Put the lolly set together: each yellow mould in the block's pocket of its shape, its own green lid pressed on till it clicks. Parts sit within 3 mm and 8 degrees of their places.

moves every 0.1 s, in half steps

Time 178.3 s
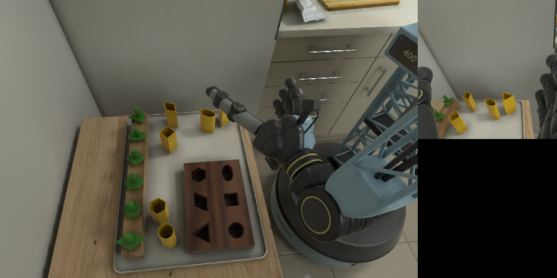C554 R524603351465506593590531531152t500408676i530590678m500590678r470590678e589491302

hold
Ri500503499r500503499
Ri500513494r500513494
Ri500520490r500520490
Ri500528482r500528482
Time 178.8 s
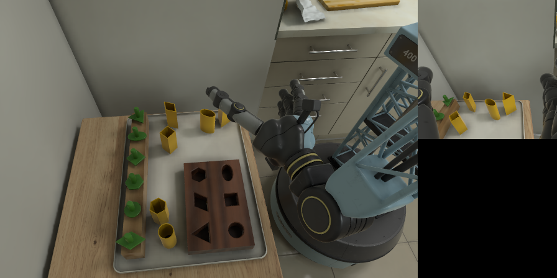C554 R524603351465506594590531531152t500408676i530605672m500590678r470605672e589491302

Ri500522485r500522485
Ri500515489r500515489
Ri500508494r500508494
hold
hold
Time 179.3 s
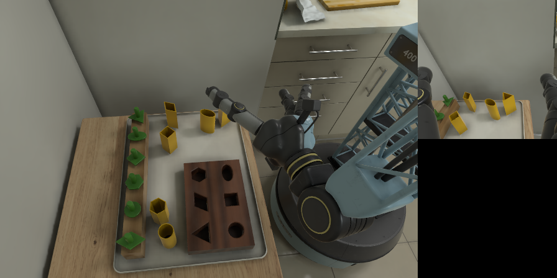C554 R524603351465506594590531531152t500407676i530624657m500590678r470624657e589491302

R497502497499498498500t500504500m500497500
R492508490499494496500t500507500m500493500
R487512481500490494500t500510500m500490500
R482516475498486490500t500511500m500489500
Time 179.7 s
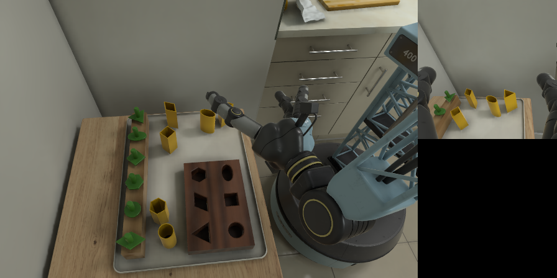C554 R522604348462508592589528535146t500414676i530624658m500583679r470624658e590492302

R479520472498482488500t500510499m500490499
R476520470496480489500t500508499m500490499
R476522468496480489500t500506499m500489499
R476522468498480488500t500506500m500489500
